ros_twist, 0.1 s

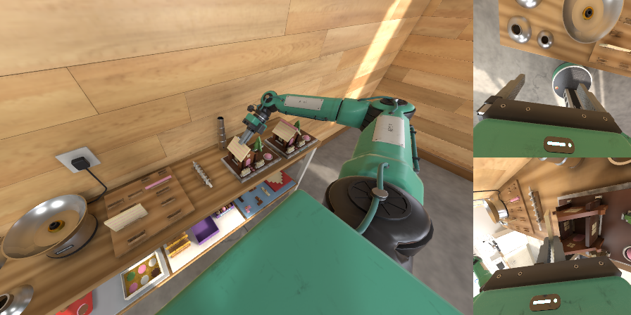R 525 -417 139, 5 69 -72, -5 -72 -69, 7. L 449 373 315, 0 0 -100, 0 -100 0, 110. Base. Camera 117 -52 600, 54 -44 -71, -63 -78 0

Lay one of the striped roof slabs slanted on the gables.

right_twist: {linear: {x: 0.008, y: -0.006, z: -0.050}, angular: {x: 0.07, y: -0.05, z: 0.09}}
right_gripper: {position: 0.007}
left_twist: {linear: {x: -0.001, y: 0.003, z: 0.000}, angular: {x: 0.00, y: 0.00, z: 0.00}}
left_gripper: {position: 0.110}
cmd_vel: {linear: {x: 0.000, y: 0.000}, angular: {z: 0.00}}
